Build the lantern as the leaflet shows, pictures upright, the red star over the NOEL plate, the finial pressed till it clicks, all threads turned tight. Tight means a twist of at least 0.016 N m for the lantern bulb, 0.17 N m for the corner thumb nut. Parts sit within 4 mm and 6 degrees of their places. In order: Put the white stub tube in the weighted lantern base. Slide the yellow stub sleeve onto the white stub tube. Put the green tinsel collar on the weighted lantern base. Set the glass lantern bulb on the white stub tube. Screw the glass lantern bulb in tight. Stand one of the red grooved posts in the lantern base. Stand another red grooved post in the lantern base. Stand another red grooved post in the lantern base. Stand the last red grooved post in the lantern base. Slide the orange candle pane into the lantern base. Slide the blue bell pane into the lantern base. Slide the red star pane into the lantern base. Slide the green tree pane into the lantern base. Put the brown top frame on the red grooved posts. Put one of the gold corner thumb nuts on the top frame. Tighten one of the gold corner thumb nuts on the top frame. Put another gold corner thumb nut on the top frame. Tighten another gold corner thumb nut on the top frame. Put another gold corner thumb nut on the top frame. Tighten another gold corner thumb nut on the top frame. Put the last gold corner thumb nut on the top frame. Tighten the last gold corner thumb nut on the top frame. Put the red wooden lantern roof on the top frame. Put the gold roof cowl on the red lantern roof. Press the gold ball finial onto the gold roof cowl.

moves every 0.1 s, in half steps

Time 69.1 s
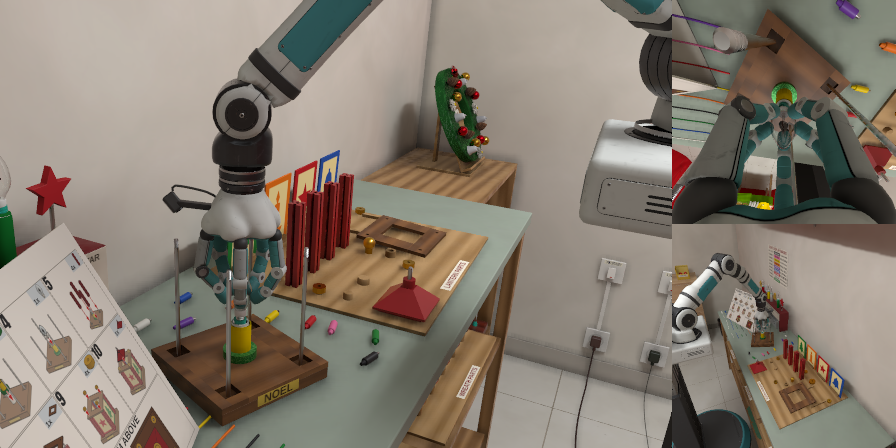C520 R475597450500600500594500535026t500479646i520493645m512517646r488517646l479493646e548463458

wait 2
Rt500507497i494503497m495493496r504493496l508502496
Rt500503499i497501499m498497499r502497499l503501499
Rt500499500i501500500m500501500r500501500l499500500
R502498501500498500500m500501500
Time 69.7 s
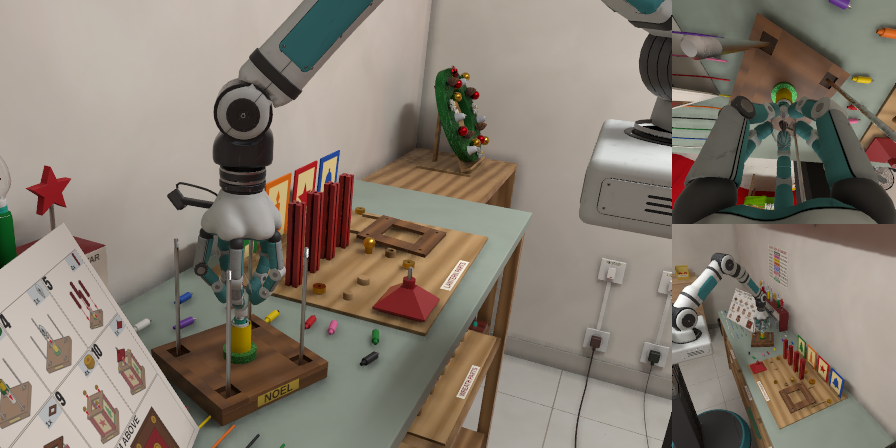C520 R475597450500600501595500530028t500478647i521493646m513517646r487517646l479493646e548463457

R502498501m500501500r499501500
R502498501499498502500t500499500i501500500m501501500l499500500
R502498501499492502500t500497500i503499500m502502500r498502500l498499500
R503498502500482500500t500494500i506498500m504505500r497504500l494498500
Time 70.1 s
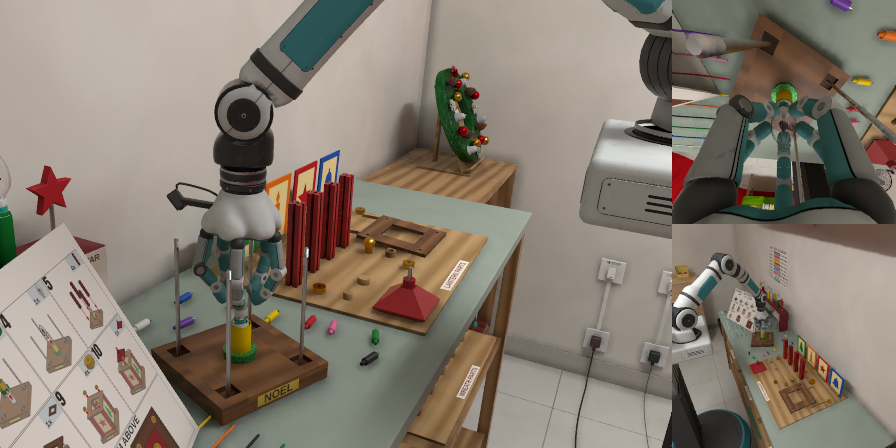C520 R475597450499600500594500533031t500476647i522493646m514519646r486519646l477493646e548463457

R502498501500450500500m503504500r497505500l495498500
R503496499500416500500
R503496499500398500500m501502500
R503498502500394500500r499501500
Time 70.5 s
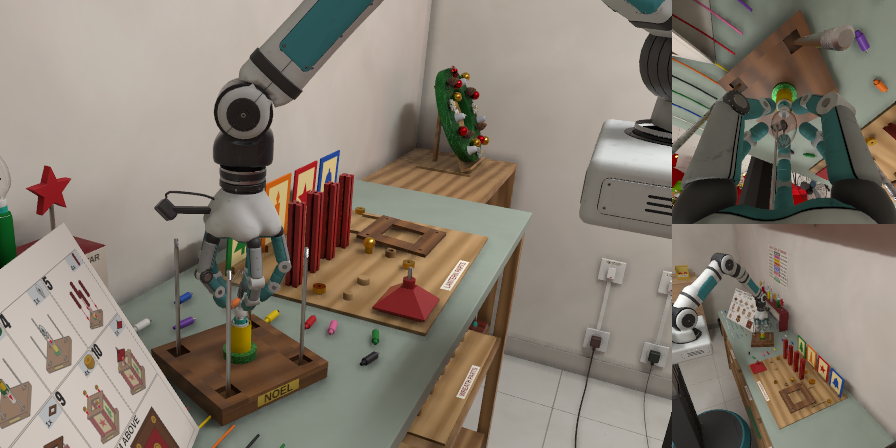C520 R475596449500600500572500570041t500471647i527491646m517523646r484523646l473491646e548463457

R503498502500394500500
R502498501500396500500
R502496501500396500500
R502498501500396500500
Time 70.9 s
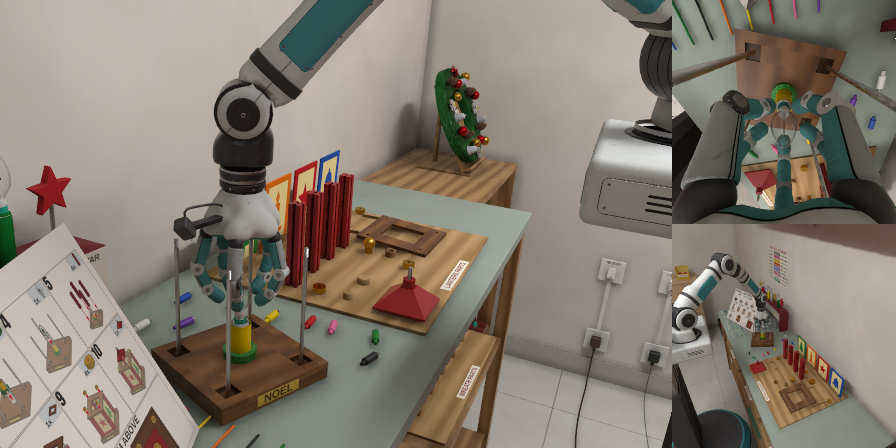C520 R475596450500600500492500600043t500471647i528491646m517524646r483524646l472491646e548463457

R503498502500394500500
R503498502500394500500
R502496501500396500500
R503496499500396500500
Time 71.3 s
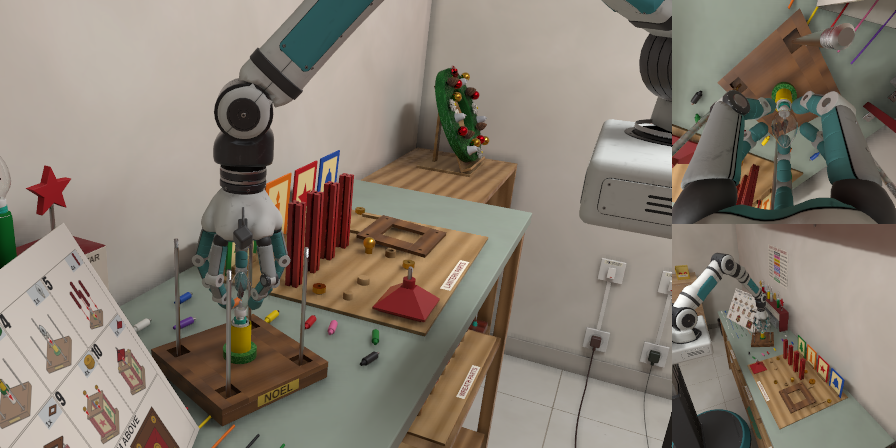C520 R475596450500600500424500565043t500471647i528491646m517524646r483524646l472491646e548463457

R503498499500394500500
R502498501500394500500
R502498501500396500500
R503498502500396500500
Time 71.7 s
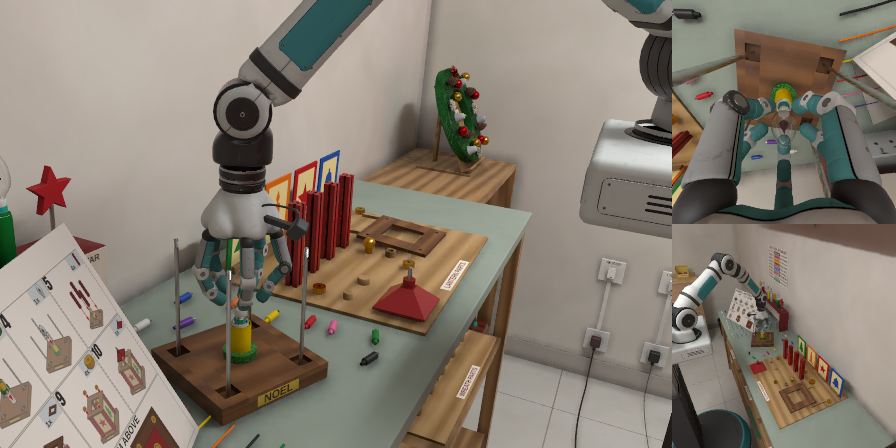C520 R475596450500600500400500493043t500471647i528491646m517524646r483524646l472491646e548463457

R504498500500396500500
R502496501502396501500
R502496501502394501500
R503498502500394500500
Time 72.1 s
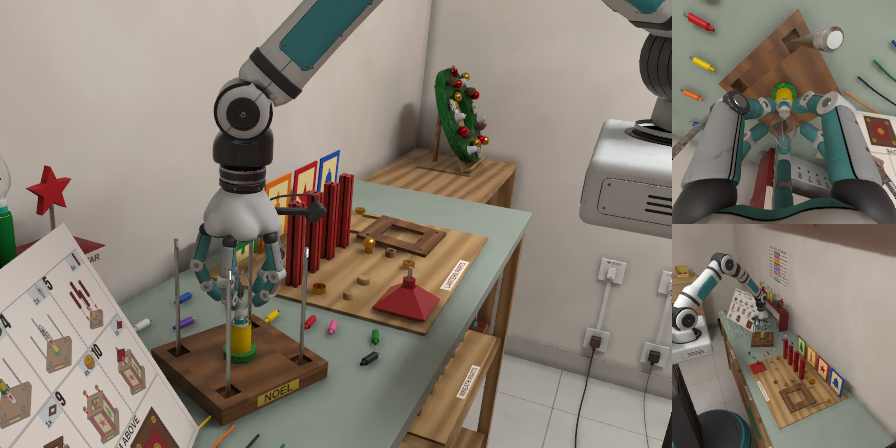C520 R475596450500600500434500425043t500471647i528491646m517524646r483524646l472491646e548463457

R504498500500396500500
R502498501500396500500
R502496501500394500500
R502496501500394500500
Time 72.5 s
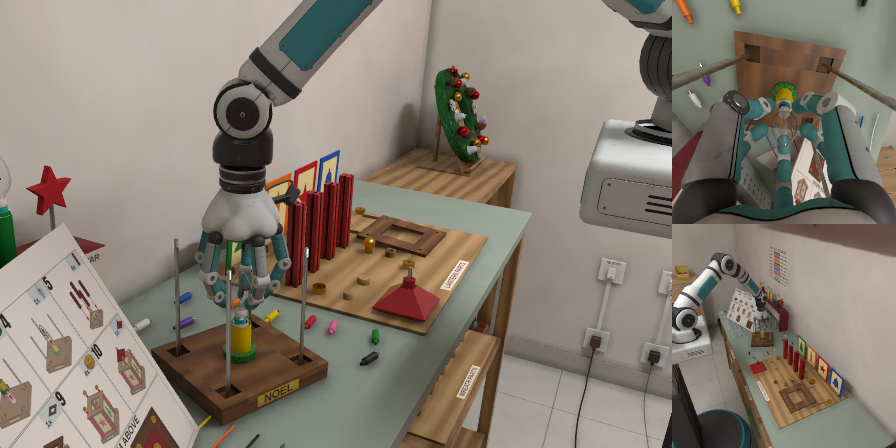C520 R475596450500600500505500400043t500471647i528491646m517524646r483524646l472491646e548463457

R504498500500396500500
R504498500500396500500
R502498501500396500500
R502496501500394500500
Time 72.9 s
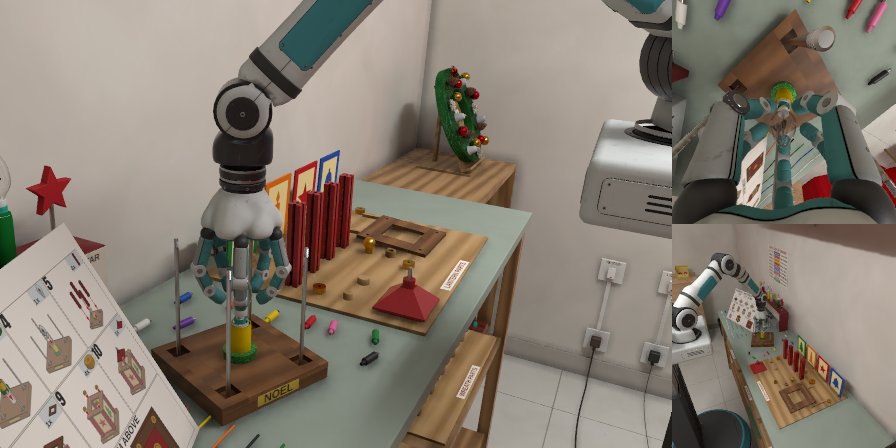C520 R475596450500600500574500432043t500471647i528491646m517524646r483524646l472491646e548463457

R503498502500394500500
R504498500499406502500
R502498501499444502500
R502496501500480500500
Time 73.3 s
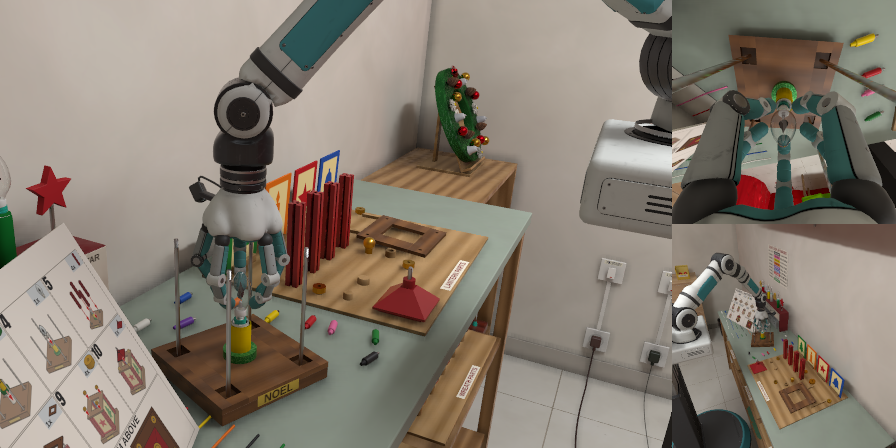C520 R475596450500600500599500489043t500471647i528491646m517524646r483524646l472491646e548463457

hold
hold
Rt500502500m499499500r501499500l501501500
Rt500505500i496501500m497496500r503496500l505502500
Rt500509500i493502500m495494500r505493500l508503500
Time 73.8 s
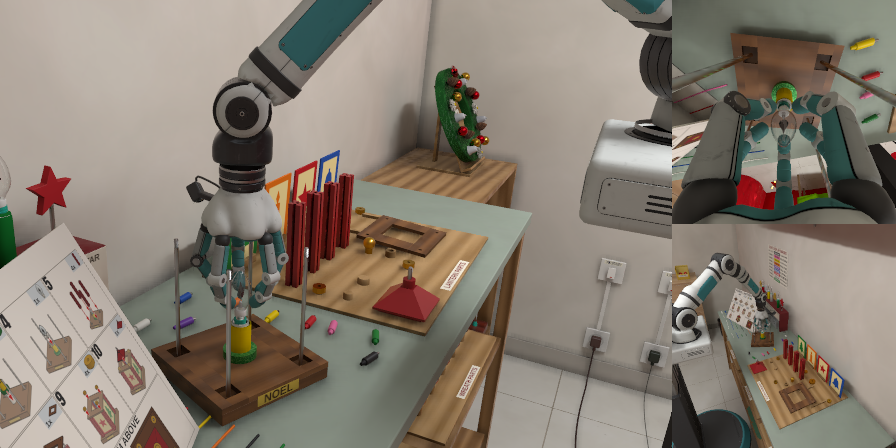C520 R475596450500600500600500490040t500473647i527491646m517523646r484523646l473491646e548463457

R502500501500506500500t500505500i491503500m495493500r503496500l504501500
R502500501500522500500t500505500i496501500m498496500r503496500l505501500
R504500500500542500500t500499500i496501500r501499500l504501500
R504500500501570503500t500503499i498501499m498497499r502497499l503501499
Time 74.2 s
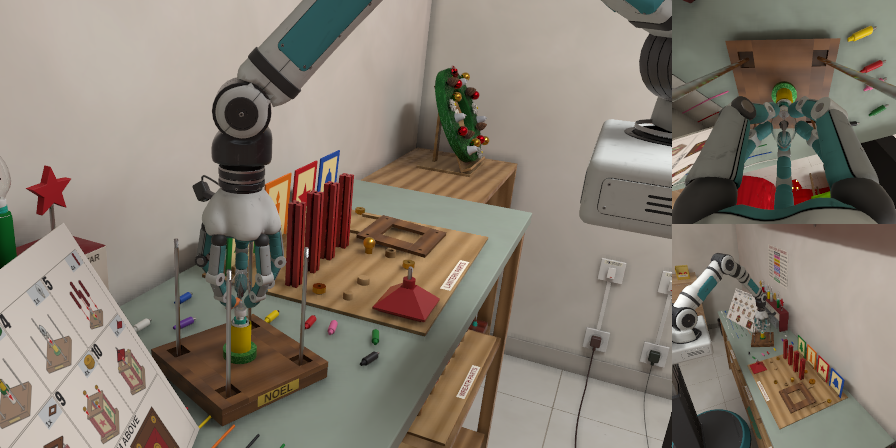C520 R475596450500600500597500474029t500478647i521493647m513518647r487519647l479493647e548463457

R503500502500594500500t500507497i493503497m495494496r505493496l507502496
R503500502500604500500t500510495i489504494m492491494r507490494l511504494
R502500501500608500500l511504494
R503498499500608500500i491503495
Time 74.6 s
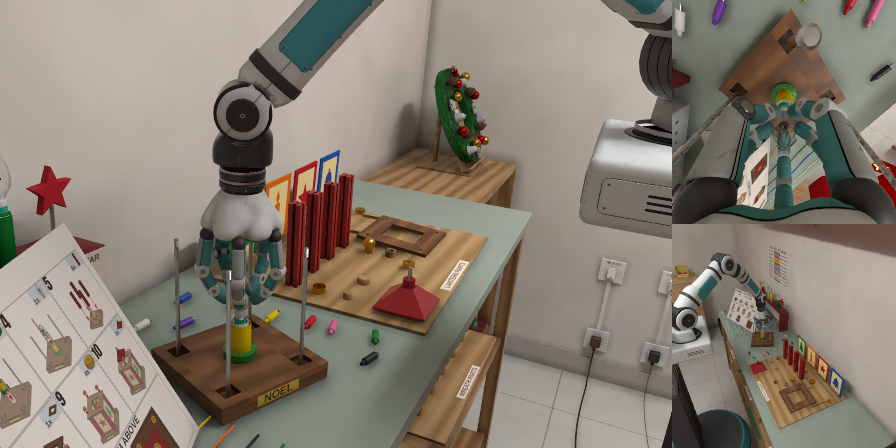C520 R475597450500600500554500416027t500479646i519494646m512517646r487517646l479494646e548463457

R502498501499608502500
R502498501499608502500
R502498501500608500500
R502498501500606500500
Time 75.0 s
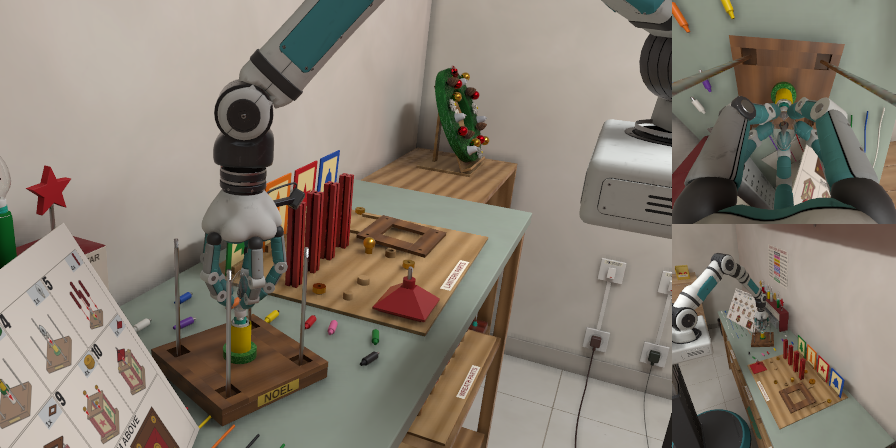C520 R475597450500600500478500403027t500479646i519494646m512517646r487517646l480494646e548463457

R502498501500606500500
R502498501500608500500
R503498502500608500500
R503498502500608500500
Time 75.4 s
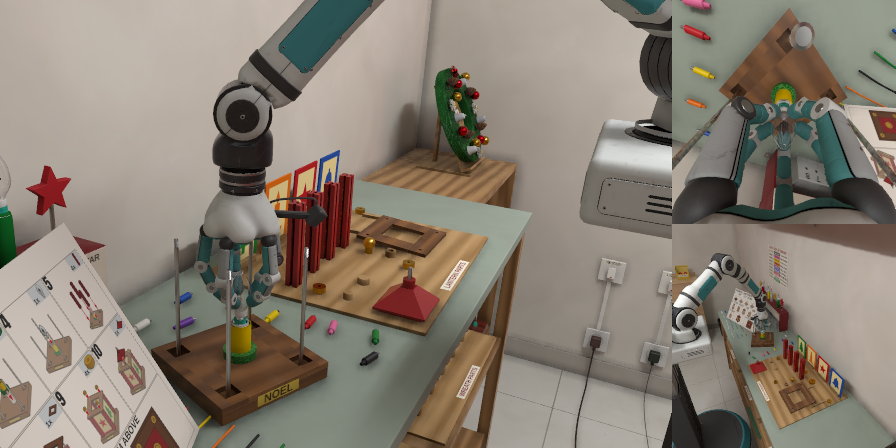C520 R475597450500600500415500447027t500479646i520494646m512517646r487517646l480494646e548463457

R503498502499608502500
R503498502499608502500
R503498502500608500500
R503498502500606500500l510502495
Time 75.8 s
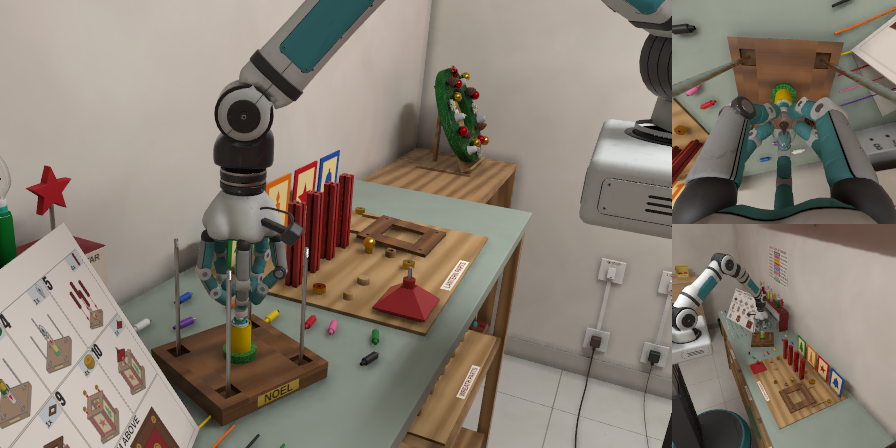C520 R475597449500600500403500524027t500479646i520494646m513517646r488518646l480494646e548463457

R503498502500606500500
R503498502500608500500
R503498502500608500500
R503498502500608500500
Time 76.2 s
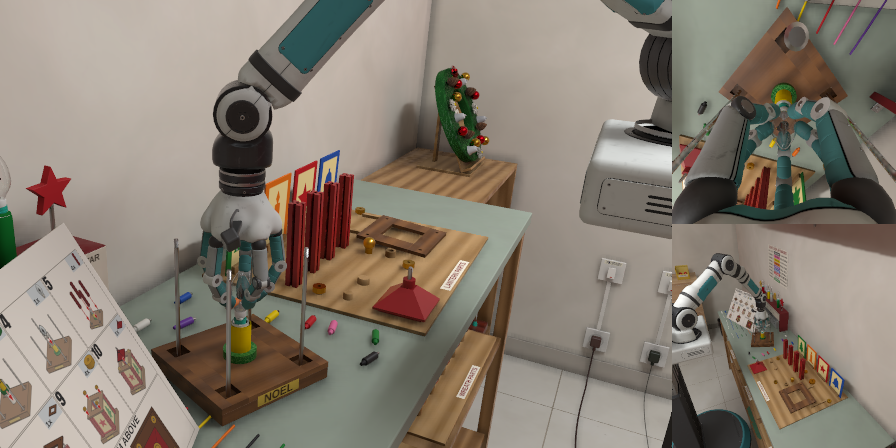C520 R475597449500600501449500586027t500479646i520494646m513517646r488517646l480494646e548463457

R503498502499608502500
R503498502499608502500
R503498502500606500500
R503498502500606500500
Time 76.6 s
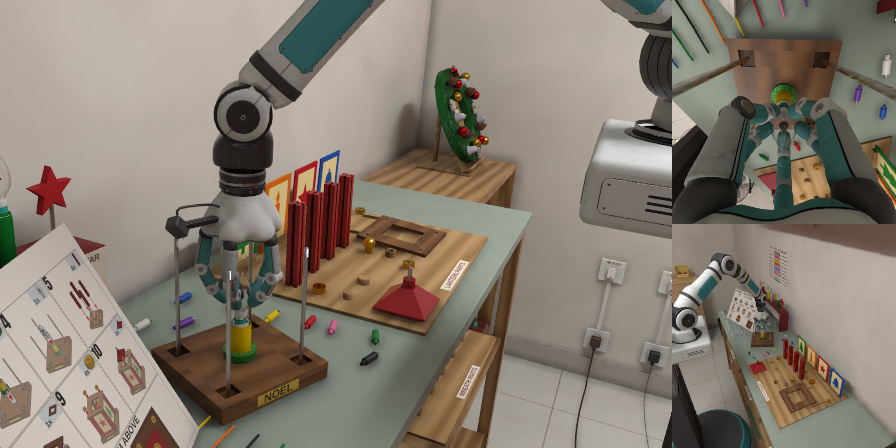C520 R475597450500600500526500596027t500479646i520493646m512517646r487517646l480493646e548463457

R503498502500608500500
R503498502500608500500
R504498500500608500500
R504498500499588502500
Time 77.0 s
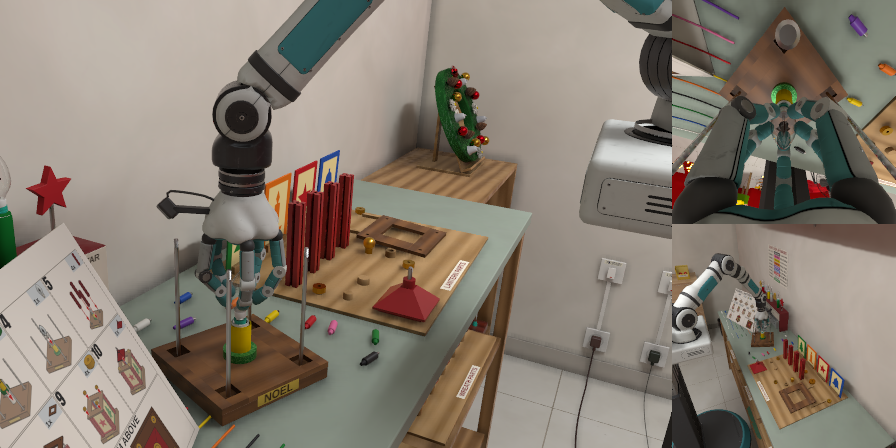C520 R475597450500600500582500557026t500479646i520493646m512517646r487517646l480493646e548463457

R504498500499546502500
hold
hold
Rt500506497i493502496m494494496r506493496l508502496
Rt500502499i497501499m498498499r502497499l503501499
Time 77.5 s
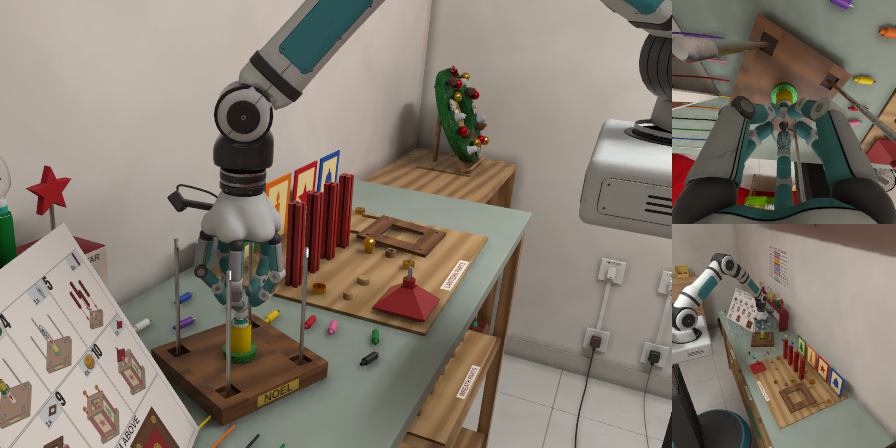C520 R475597450500600500595500530027t500479646i520493646m512517646r487517646l480493646e548463457

R503498502500498500500t500499500i501500500m500501500r500501500l499500500
hold
R502498501500498500500m500501500r499501500l499500500
R502498501500498500500t500499500i501500500m501501500
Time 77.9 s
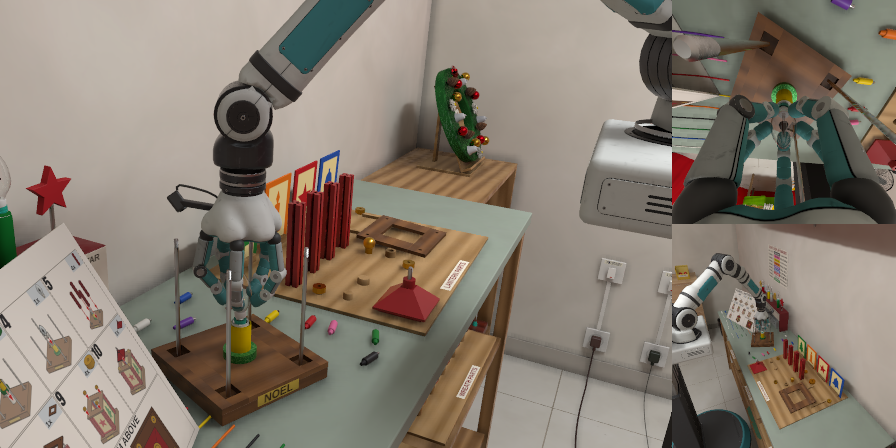C520 R475597450500600500595500531030t500477646i521493646m513518646r486518646l478493646e548463457

R503498499500494500500t500498500i503499500m502502500r498502500l498499500
R503498499500482500500t500494500i506498500m503505500r497505500l495498500
R502498501500448500500m503505500
R502496501500414500500l496499500
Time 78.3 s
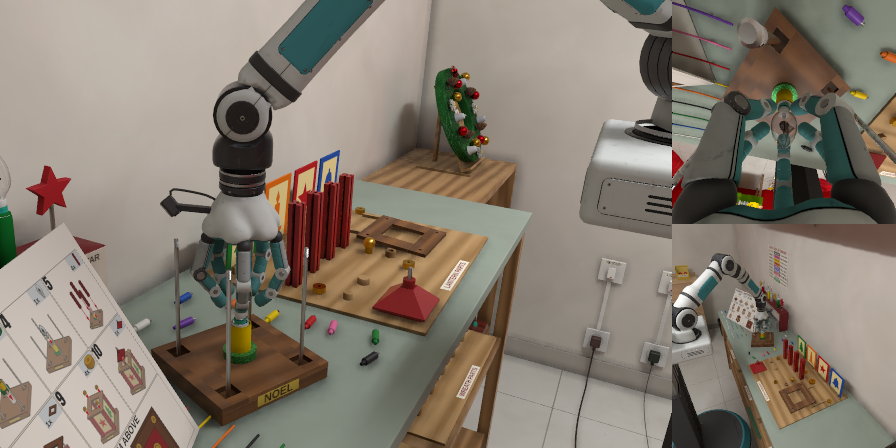C520 R475597450500600500583500555040t500471647i526491646m516522646r484522646l474491646e548463457

R503496502500398500500
R503496502500396500500
R502498501500396500500
R502498501500396500500
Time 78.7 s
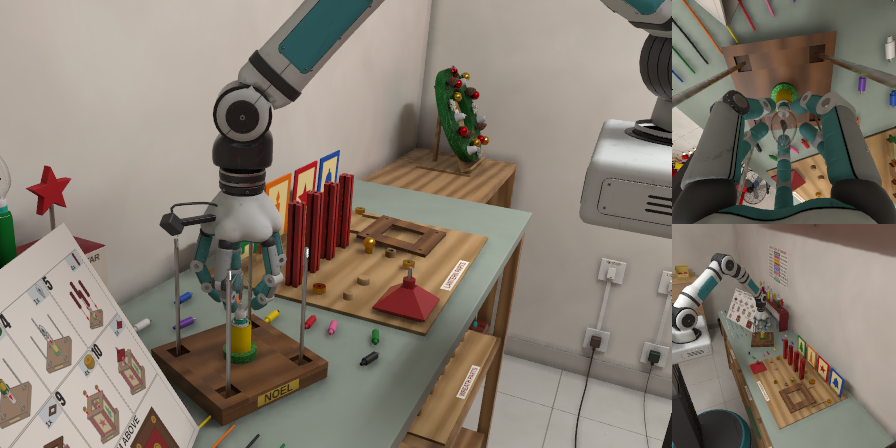C520 R475597450500600500521500598042t500471647i527491646m517524646r483523646l473491646e548463457

R502498501500394500500
R502496501500394500500
R502496501500396500500
R504498500500396500500
